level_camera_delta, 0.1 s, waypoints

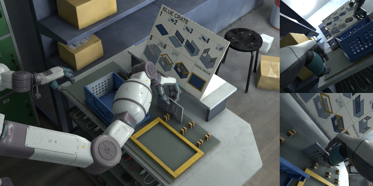R 139 1252 1206, 23 94 -25, 74 0 67, 2, tips 23 48 153, 30 70 152, 6 70 153. L -365 1269 1341, 38 86 33, -66 51 -56, 27, tips 21 -34 153, 30 -82 154, 6 -82 155. Base. Camera 1361, 0 70 71, 100 0 0

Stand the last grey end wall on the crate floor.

R500487500500498500498t500508498i500495498m500495498 L500500500500500500501t501501500i500500501 B500500500
